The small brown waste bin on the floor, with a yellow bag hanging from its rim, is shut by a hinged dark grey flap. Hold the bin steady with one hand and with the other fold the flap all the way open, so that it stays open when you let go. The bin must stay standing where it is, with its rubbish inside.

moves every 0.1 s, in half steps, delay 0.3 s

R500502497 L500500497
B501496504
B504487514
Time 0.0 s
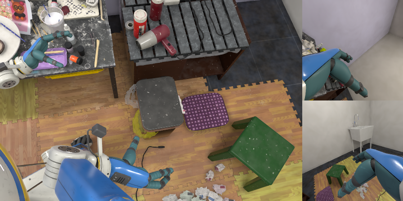C570 R513654269552567553571500430096t515488623i521606624m504606625e505565222 L440677359598484488489511401096t515512623i521394624m504394625e325677294

B507474527
B511462540
L505498491 B515452551
B518445558
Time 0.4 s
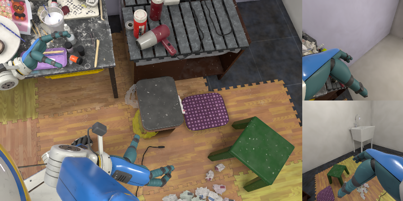C570 R514654271550567555574499433096t515488623i521606624m504606625e510565222 L438678357598484492494510401096t515512623i521394624m504394625e326677287

B519441563
B520440565
B519442564
B518447558
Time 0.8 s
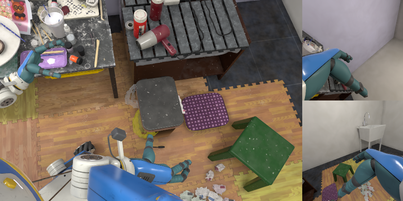C570 R527654273540567562584500446096t515488623i521606624m504606625e529565225 L437677346598485508510511401096t515512623i521394624m504394625e337677259

B515454550
B512463540
R493500502 B507475528
B503488513
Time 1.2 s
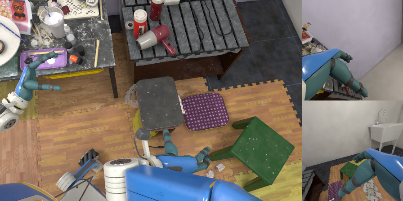C570 R536654279529567568592500460096t515488623i521606624m504606625e544565232 L436677337596485524526511404096t515512623i521394624m504394625e349677238

hold
hold
hold
hold
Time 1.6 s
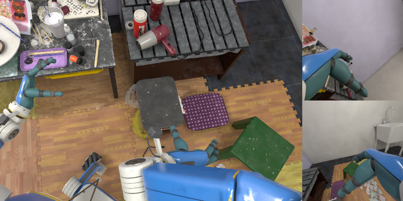C570 R540654282524567570594500467096t515488623i521606624m504606625e552565237 L436677333594485531532511406096t515512623i521394624m504394625e358676226

hold
L503502497
R500508497e498502496 L500508497e500506500
R498518499e498512496 L498516499e498514499
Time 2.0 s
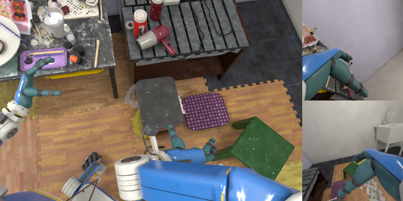C570 R539654282525567570594500467096t515488623i521606624m504606625e552565237 L435677333594484530532510406096t515512623i521394624m504394625e358677226

R498528499e499522494 L498528499e498526499
R500536500e501532493 L500536500e500536500
R501546498e501540496 L501546498e500542500
R500554497e502546501 L500552497e500544500
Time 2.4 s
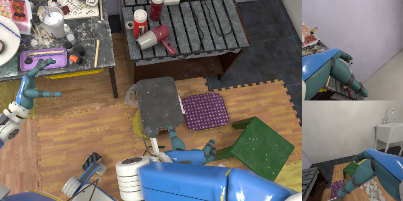C570 R539657282525567570594500467096t515488623i521606624m504606625e552568237 L435680333594484530532511406096t515512623i521394624m504394625e358679226

R500556497e500548503 L500556497e500544500
R501550498e501544498 L498550499e500544500
R501546498e501540496 L500546500e500544500
R500544497e499538494 L501542498e500542500
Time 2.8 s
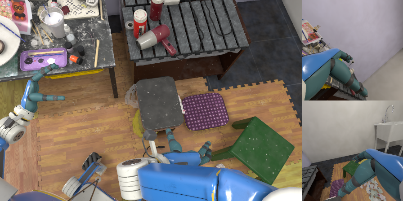C570 R539666282525568570594500467096t515488623i521606624m504606625e552575237 L435689333594484530532511406096t515512623i521394624m504394625e358686226

R500546497e500540497 L500546497e498542499
R500544497e499538494 L500544497e498542499
R500544497e499540494 L500544497e498542499
R500542497e501538493 L501542498e498542499
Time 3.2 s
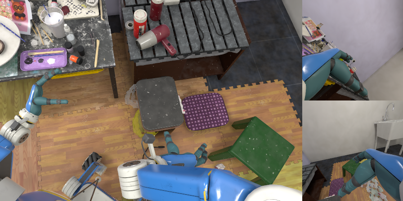C570 R539677282525567570594500467096t515488623i521606624m504606625e552587238 L435700333594484530532511406096t515512623i521394624m504394625e358698226

R501546498e501540496 L500546500e500542500
R501544498e501538496 L500544500e500542500
R501544498e499538494 L500542497e498542499
R500544497e501538493 L500542497e498542499
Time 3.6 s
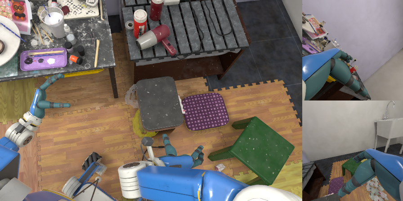C570 R539685282525567570594500467096t515488623i521606624m504606625e552596238 L435709333594484530532511406096t515512623i521394624m504394625e358706227

R500544497e499540494 L500544497e498542499
R500544497e501540496 L501544498e500544500
R501544498e501538496 L501544498e500544500
R501544498e499538494 L501542498e500542500
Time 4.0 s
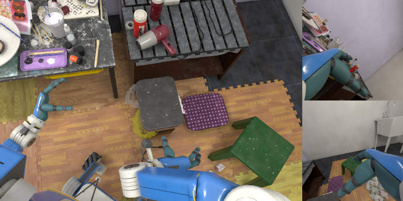C570 R539693282525567570594500467096t515488623i521606624m504606625e552603238 L435716333594484530532511406096t515512623i521394624m504394625e358713226

R501544498e499538494 L498542499e498542499
R498544499e499540494 L498544499e498542499
R498546499e501540496 L501546498e500544500
R500546497e501540496 L501544498e500544500
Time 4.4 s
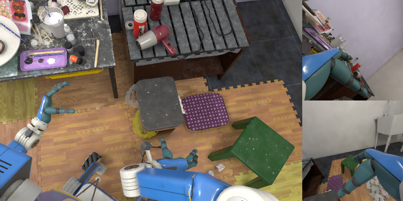C570 R539703282525567570594500467096t515488623i521606624m504606625e552614238 L435726333594484530532511406096t515512623i521394624m504394625e358724226

R501540498e500534490 L501538498e498542499
R501530498e500528484 L498530499e497538497
R500518497e501516486 L498520499e498526499
R500510497
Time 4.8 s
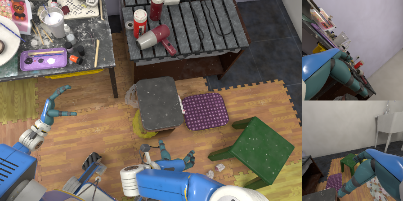C570 R539711282525567570594500467096t515488623i521606624m504606625e552620238 L435734333594484530532511406096t515512623i521394624m504394625e358731226

hold
L501502498
hold
hold
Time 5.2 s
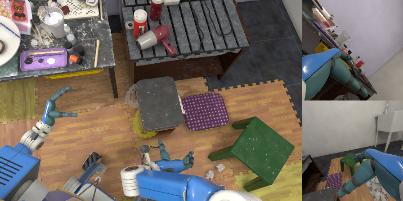C570 R539714282525567570594500467096t515488623i521606624m504606625e552625236 L435737333594484530532511406096t515512623i521394624m504394625e358737226

hold
Lm500501500
Li498500500m500515500
Li496500500m500547485
Li495500500m501554465
Lm502540454
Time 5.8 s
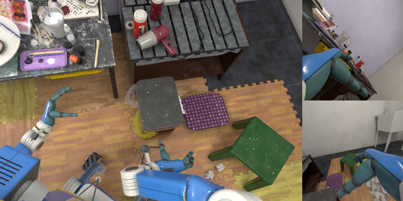C570 R539714282525567570594500467096t515488623i521606624m504606625e552625236 L435737333594484530532511406096t515512623i521394624m504398625e358737226

Li498500500m502517465
hold
hold
hold
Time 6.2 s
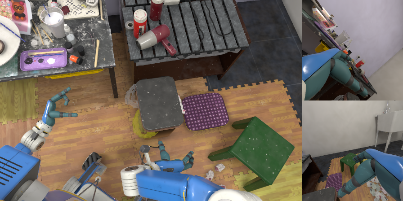C570 R539714282525567570594500467096t515488623i521606624m504606625e552625236 L435737333594484530532511406072t515512623i516396624m506455580e358737226

Le493496505
Le483488512
Le473480520
Le468476526
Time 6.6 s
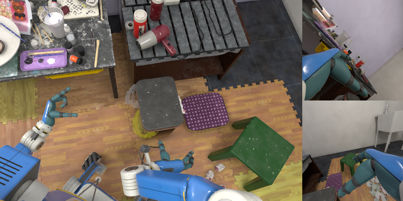C570 R539714282525567570594500467096t515488623i521606624m504606625e552625236 L435737333594484530532511406072t515512623i516395624m506457575e358736227

Le467474530
Le466470534
Le465466539
Le465462546
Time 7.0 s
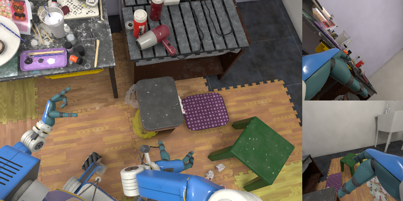C570 R539714282525567570594500467096t515488623i521606624m504606625e552625236 L435737333594484530532511406072t515512623i516394624m506457575e353733230

Le464458553
L501500498e463452563
Le467448569
Le472444575
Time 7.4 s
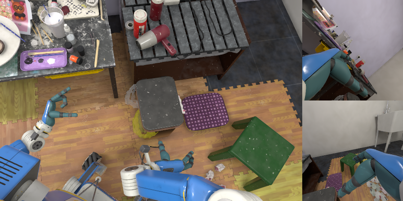C570 R539714282525567570594500467096t515488623i521606624m504606625e552625237 L435737333594484530532511406072t515512623i516394624m506457575e344724241

Le478440580
L501502498e484440585
Le493440587
Le500442585
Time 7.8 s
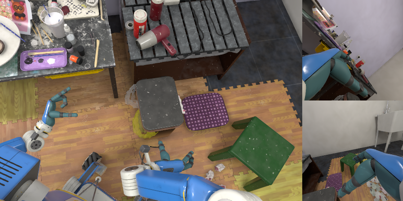C570 R539714282525567570594500467096t515488623i521606624m504606625e552625236 L435737333594484530532511406072t515512623i516394624m506457575e339714256

Le508444582
Le513448578
Le518454572
R505506504500494500500 L509506495497498503500e516474550
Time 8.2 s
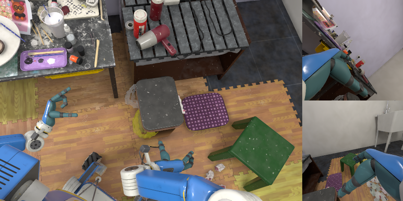C570 R539714282525567570594500467096t515488623i521606624m504606625e552625236 L435737333594484530532511406072t515512623i516394624m506457575e339703273

R510512516500486503500 L526514490495494506500e512508520
R518524528502476504500 L544524484490490510500
R525532539503468505500 L561532480486486514500
R528538544502462507500 L570536475484484516500
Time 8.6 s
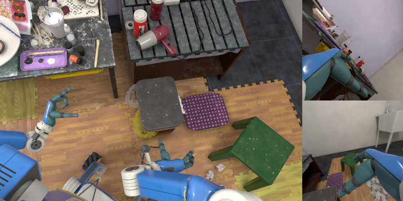C570 R540715284521568571596500471096t515488623i521606624m504606625e553625235 L437739332594487533534510406072t515512623i516394624m506457575e342699283

R529542547502462507500 L574538473485484519500
R529544547502462507500e552534460 L573538475485484519500
R530548548502460507500e565552450 L573540475483482517500
R528542539502466507500e560556449 L562532478486486514500
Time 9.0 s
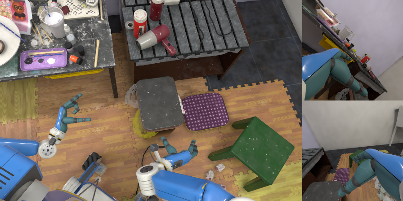C570 R544722293501567574600505495096t515488623i521606624m504606625e562630230 L450746329590500543543504410072t515512623i516394624m506457575e346715279

R522532526502476504500e543544460 L544522484490490512500
R515522520503482503500e529532472 L530518489492494509500
R508522519502484504500e533544470 L528516492495494506500
R503524518502484504500e554590444 L528516492495494506500
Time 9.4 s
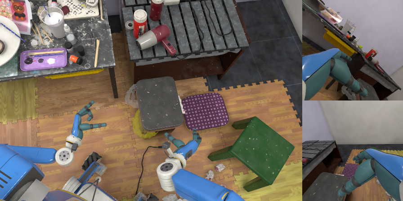C570 R548730301482566573598509516096t515488623i521606624m504606625e572639223 L462752325585513551552500414072t515512623i516394624m506457575e355730277

R510526519500484503500e566634414 L529516490494494508500
R523528516502484501500e552644408 L533518488494492508500
R526528519503482503500e529614430 L536518488494492508500
R523530522503482503500e515578453 L536520488491492508500
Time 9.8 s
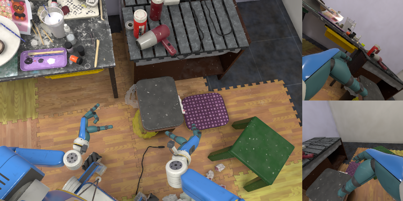C570 R550735305471566570595511529096t515488623i521606624m504606625e583659211 L469756323581520555556499417072t515512623i516394624m506457575e363739275

R522540526502478504500 L541524487490490510500
R527560533503470505500e501560483 L555532483487486513500
R535576539502464507500e498574490 L567536478486484517500
R542592540502462507500e493576505 L574538476483484517500
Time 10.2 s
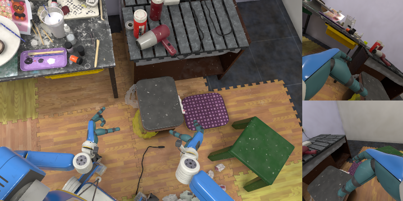C570 R554740309463565567591512540096t515488623i521606624m504606625e587675202 L475760321577527558560498420072t515512623i516394624m506457575e371745273

R541598539502462507500e489558530 L575538479483484517500
R539604535502464507500e484540554 L575540479483484517500
R538606529503470505500 L573540477483482517500
R537606521505474504500 L573540477483482517500
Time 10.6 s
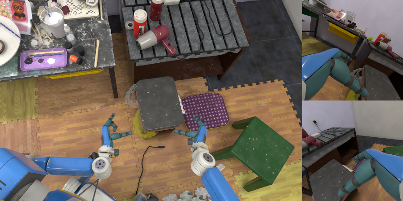C570 R561759317442562553575516564096t515488623i521606624m504606625e586691203 L490768317565543562570497429072t515512623i516394624m506457575e396757268

R535600514503480503500e463522592 L569536479484484516500e608504483
R532584508502486501500e462534575 L558530483487488513500e591496490
R523564506500490500500e465540549 L544524487490490510500
R514548499500492500500e473538530 L532516490492492506500
